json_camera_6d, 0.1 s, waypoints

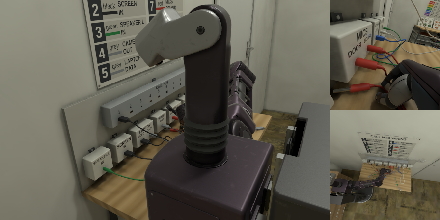R 84 95 1152, -30 68 67, 70 -32 64, 8, tips 12 24 104, 13 52 105, 5 37 62, -8 34 55, -18 33 50. Base. Camera 1422, -5 -92 -40
{"arm": {"position": [0.084, 0.095, 1.152], "rotation": [-0.647, -0.661, 0.380, 0.699, -0.316, 0.642], "gripper": 0.008, "thumb": [0.012, 0.024, 0.104], "index": [0.013, 0.052, 0.105], "middle": [0.005, 0.037, 0.062], "ring": [-0.008, 0.034, 0.055], "little": [-0.018, 0.033, 0.050]}, "base": [0.000, 0.000, 0.000]}

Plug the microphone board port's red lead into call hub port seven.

{"arm": {"position": [0.085, 0.098, 1.154], "rotation": [-0.646, -0.661, 0.381, 0.700, -0.313, 0.642], "gripper": 0.010, "thumb": [0.012, 0.024, 0.104], "index": [0.012, 0.055, 0.105], "middle": [0.005, 0.037, 0.061], "ring": [-0.008, 0.034, 0.055], "little": [-0.018, 0.033, 0.050]}, "base": [0.000, 0.000, 0.000]}
